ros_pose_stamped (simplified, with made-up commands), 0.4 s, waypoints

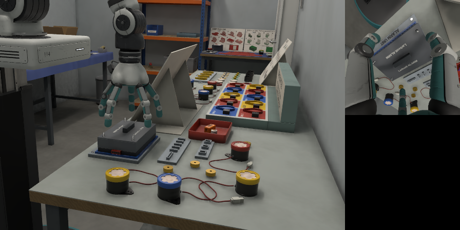R 415 -42 900, 0 -1 -100, 100 0 0, 156, tips 0 -85 147, 83 -27 147, 51 70 147, -51 70 147, -83 -27 147. Base. Camera 758 -904 1168, -24 93 -28, 97 26 4
pose: {position: {x: 0.4149, y: -0.0417, z: 0.9004}, orientation: {x: 0.707, y: 0.708, z: -0.001, w: 0.003}}
gripper: {position: 0.1564}
thumb: {thumb_x: 0.0000, thumb_y: -0.0845, thumb_z: 0.1470}
index: {index_x: 0.0830, index_y: -0.0269, index_z: 0.1469}
middle: {middle_x: 0.0511, middle_y: 0.0705, middle_z: 0.1470}
ring: {ring_x: -0.0511, ring_y: 0.0704, ring_z: 0.1468}
little: {little_x: -0.0833, little_y: -0.0272, little_z: 0.1470}
base: {forward: 0.0000, left: 0.0000, turn_left: 0.000}

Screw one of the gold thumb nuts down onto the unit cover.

pose: {position: {x: 0.4233, y: -0.0498, z: 0.9044}, orientation: {x: 0.690, y: 0.724, z: -0.002, w: 0.003}}
gripper: {position: 0.1282}
thumb: {thumb_x: 0.0000, thumb_y: -0.0734, thumb_z: 0.1469}
index: {index_x: 0.0668, index_y: -0.0218, index_z: 0.1471}
middle: {middle_x: 0.0415, middle_y: 0.0573, middle_z: 0.1471}
ring: {ring_x: -0.0415, ring_y: 0.0570, ring_z: 0.1470}
little: {little_x: -0.0671, little_y: -0.0221, little_z: 0.1471}
base: {forward: 0.0003, left: 0.0004, turn_left: 0.000}
